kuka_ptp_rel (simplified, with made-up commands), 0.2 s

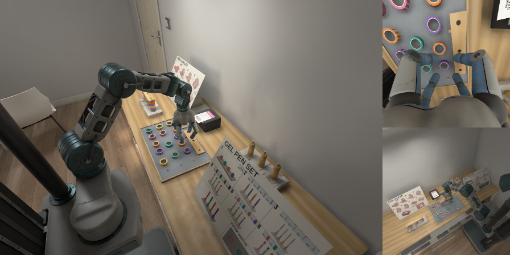R joints -88 72 38 86 0 55 73, 494 293 100, 0 0 -100, 56 -83 0, 53, tips 0 -36 157, 36 0 157, 0 36 157, -36 0 157. Torso joints 581. Base. Camera 217 -404 757, 31 71 -64, 89 -44 -5

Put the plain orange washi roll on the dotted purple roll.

PTP_REL {A1 -1.91, A2 -0.06, A3 0.98, A4 1.67, A5 0.23, A6 -2.68, A7 -0.15}
